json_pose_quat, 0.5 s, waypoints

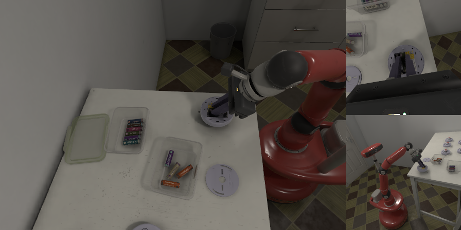R 500 207 997, 57 -8 -81, 0 -99 11, 13. Camera 550 576 1519, 12 -54 -83, -99 -11 -7
{"arm": {"position": [0.500, 0.207, 0.997], "rotation": [0.050, 0.952, 0.017, 0.301], "gripper": 0.013}}

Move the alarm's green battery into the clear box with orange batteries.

{"arm": {"position": [0.501, 0.203, 1.001], "rotation": [-0.065, 0.952, -0.018, 0.297], "gripper": 0.000}}
